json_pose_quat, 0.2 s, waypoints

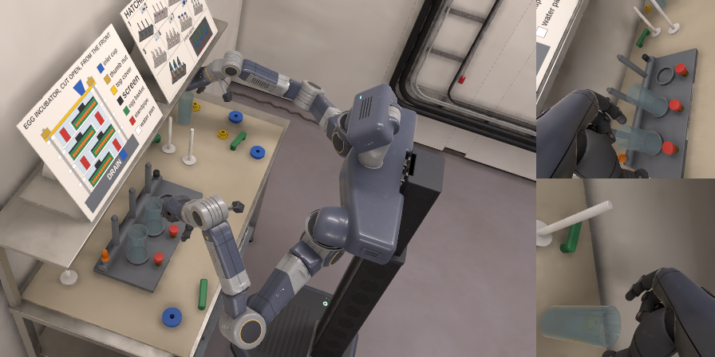R 678 -346 1018, 32 -39 -87, 79 61 2, 47, tips 15 4 124, 15 90 125, 7 44 74, -10 40 66, -22 39 59. L 462 267 1114, 15 9 -98, -67 74 -3, 42, tips 15 -7 124, 15 -86 125, 6 -43 74, -9 -40 66, -21 -39 59. Base. Camera 185 1097 2344, 6 -66 -75, -94 -28 17
{"right": {"position": [0.678, -0.346, 1.018], "rotation": [0.236, 0.428, 0.866, -0.107], "gripper": 0.047, "thumb": [0.015, 0.004, 0.124], "index": [0.015, 0.090, 0.125], "middle": [0.007, 0.044, 0.074], "ring": [-0.010, 0.040, 0.066], "little": [-0.022, 0.039, 0.059]}, "left": {"position": [0.462, 0.267, 1.114], "rotation": [0.088, -0.358, 0.929, 0.017], "gripper": 0.042, "thumb": [0.015, -0.007, 0.124], "index": [0.015, -0.086, 0.125], "middle": [0.006, -0.043, 0.074], "ring": [-0.009, -0.040, 0.066], "little": [-0.021, -0.039, 0.059]}, "base": [0.000, 0.000, 0.000]}

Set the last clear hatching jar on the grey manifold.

{"right": {"position": [0.680, -0.347, 1.009], "rotation": [0.236, 0.429, 0.866, -0.106], "gripper": 0.039, "thumb": [0.015, 0.010, 0.124], "index": [0.015, 0.084, 0.125], "little": [-0.021, 0.039, 0.059]}, "left": {"thumb": [0.015, -0.008, 0.124], "index": [0.015, -0.085, 0.125]}}
